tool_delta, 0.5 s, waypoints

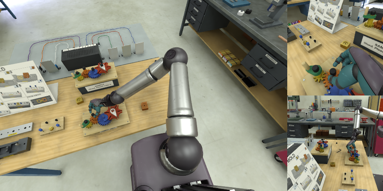R -317 742 335, -42 79 -45, -74 0 68, 16, tips 15 25 124, 15 67 125, 6 45 63, -10 41 57, -22 41 52. Base. Camera 836, 0 85 53, 100 0 0

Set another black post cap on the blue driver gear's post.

R479492440495501507503t500497500i500503500m500499511r500499508l500499505 B500500500
